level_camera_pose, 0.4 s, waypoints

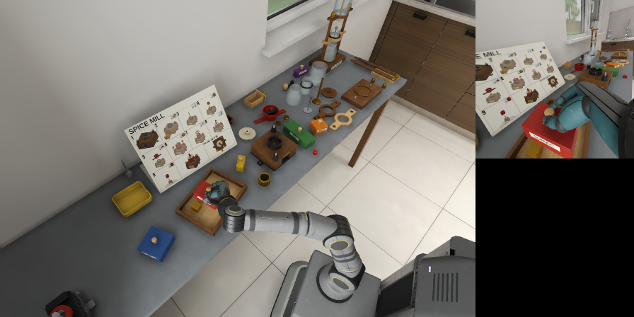R -111 847 524, -71 61 36, 46 1 89, 6, tips 13 26 104, 13 52 105, 6 38 53. Base. Camera 1856, -1 79 62, 100 1 0
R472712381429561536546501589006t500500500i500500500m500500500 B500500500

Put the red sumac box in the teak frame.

R470724371430562536546501589000t501507498i501493498
